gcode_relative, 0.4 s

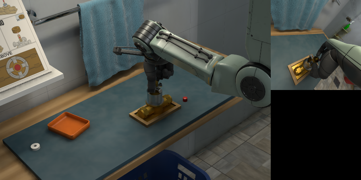R 441 -201 121, 1 0 -100, 21 -98 0, 20, tips 22 29 128, 23 83 131, 8 52 89, -13 48 80. Camera -98 792 814, 45 -72 -53, -87 -50 -6

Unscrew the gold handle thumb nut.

G91 G1 X0.5 Y2.2 Z0.5 A0.0 B-0.1 C-31.7 S12.9
M100 (thumb) 0.9 4.9 -0.8
M100 (index) 0.9 -5.3 0.6
